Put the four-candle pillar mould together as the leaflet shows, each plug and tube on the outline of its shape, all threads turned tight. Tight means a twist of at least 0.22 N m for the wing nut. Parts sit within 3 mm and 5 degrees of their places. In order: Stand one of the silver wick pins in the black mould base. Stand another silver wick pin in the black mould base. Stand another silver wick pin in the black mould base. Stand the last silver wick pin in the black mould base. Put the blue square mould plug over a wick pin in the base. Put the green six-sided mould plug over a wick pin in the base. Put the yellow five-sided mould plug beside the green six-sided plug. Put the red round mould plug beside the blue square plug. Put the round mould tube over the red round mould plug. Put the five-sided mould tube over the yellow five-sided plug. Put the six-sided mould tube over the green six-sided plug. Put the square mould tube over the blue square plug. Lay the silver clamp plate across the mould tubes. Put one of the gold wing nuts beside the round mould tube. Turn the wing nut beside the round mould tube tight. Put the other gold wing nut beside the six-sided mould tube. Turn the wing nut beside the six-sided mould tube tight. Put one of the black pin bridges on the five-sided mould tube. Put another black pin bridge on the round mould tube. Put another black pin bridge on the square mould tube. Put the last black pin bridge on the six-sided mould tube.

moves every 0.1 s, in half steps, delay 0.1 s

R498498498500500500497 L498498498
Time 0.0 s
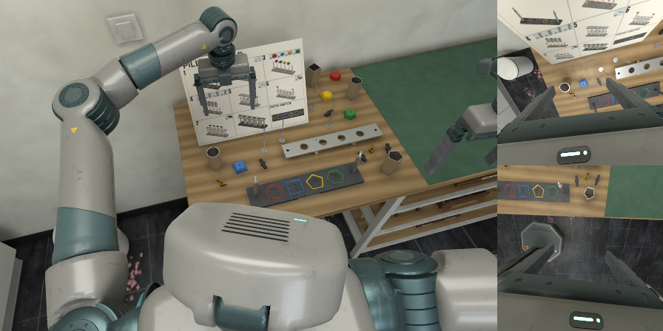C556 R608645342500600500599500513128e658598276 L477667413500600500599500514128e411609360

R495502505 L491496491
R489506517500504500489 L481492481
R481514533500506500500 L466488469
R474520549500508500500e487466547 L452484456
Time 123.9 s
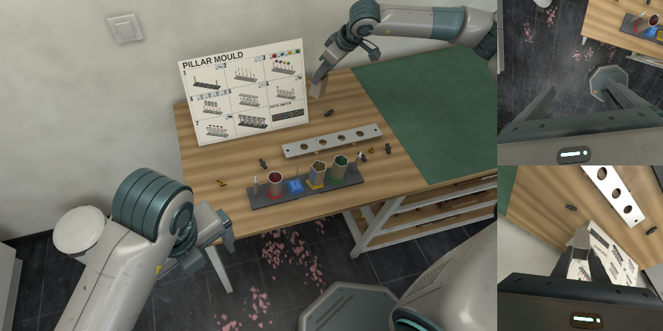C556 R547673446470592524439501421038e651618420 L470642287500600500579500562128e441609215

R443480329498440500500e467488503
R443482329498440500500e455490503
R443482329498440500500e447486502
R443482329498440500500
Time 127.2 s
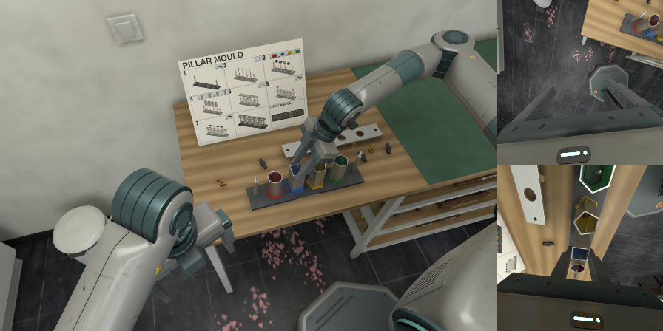C556 R525698373463593491525500403038e624632420 L470642287500600500579500562128e442609215

R502508500
hold
hold
R502500500500500500515
hold
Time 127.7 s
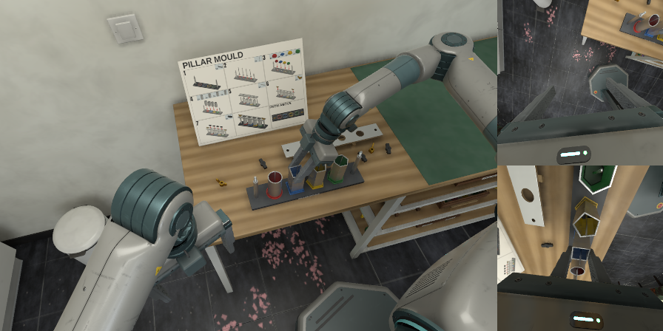C556 R525699373464593491525500403043e624633420 L470642287500600500579500562128e441609215

hold
hold
R504490499
R504476499
R504450501
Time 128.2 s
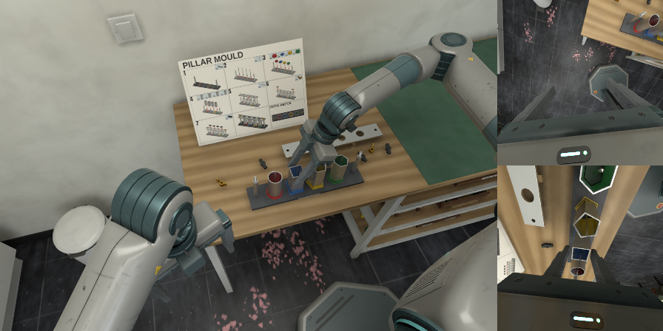C556 R525699373464593491525500403053e624633420 L469642287500600500579500562128e441609215

R506416503
R521400521503500494505
R547404550504500488500e538432502
R573434580505500481505e555440500
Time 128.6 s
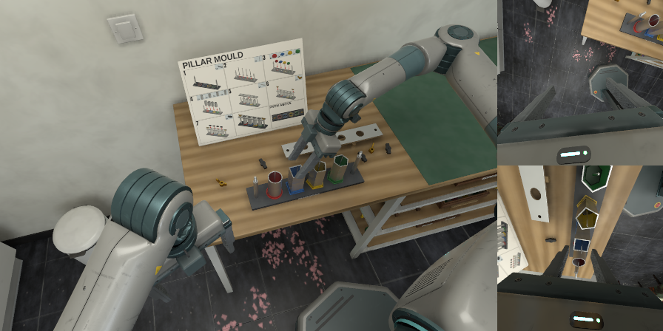C556 R526686375465593492525501403058e626623420 L469642287500600500579500562128e441609215

R591468603506500477500
R600506612506500473505
R598538610506500473500
R593568603506500475504
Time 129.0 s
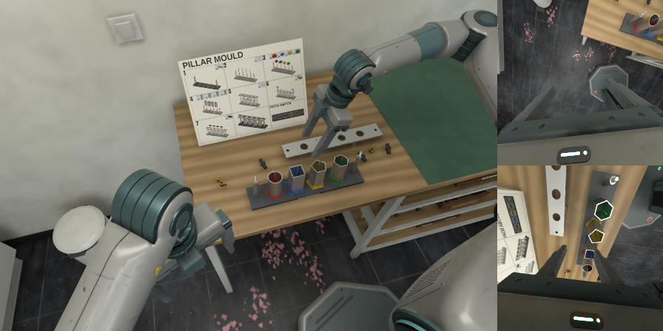C556 R540682392477597495525501403068e638619420 L470642287500600500579500562128e442610215

R588588597506500477500
R581596589505502479503e536536502
R578598583505502479500 Le500496502
R568590571505500483500e520530499
